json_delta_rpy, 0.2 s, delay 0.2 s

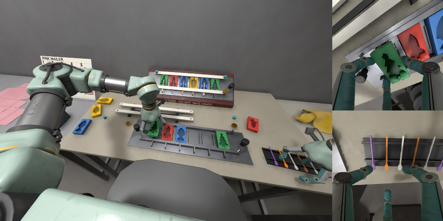R 333 -484 63, 0 0 -100, -55 -84 0, 76, tips 0 -46 147, 40 23 147, -39 23 146. L 424 135 61, 0 1 -100, 0 -100 -1, 64, tips 0 43 147, 32 -21 146, -32 -21 146. Base. Camera 105 10 540, 68 11 -73, 16 -99 0

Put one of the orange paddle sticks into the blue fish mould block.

{"left": {"position": {"x": 0.2, "y": -0.3, "z": 0.0}, "grip": 0.35, "index": {"index_x": 1.5, "index_y": 1.8, "index_z": 0.1}, "middle": {"middle_x": -0.8, "middle_y": 1.7, "middle_z": 0.0}}}
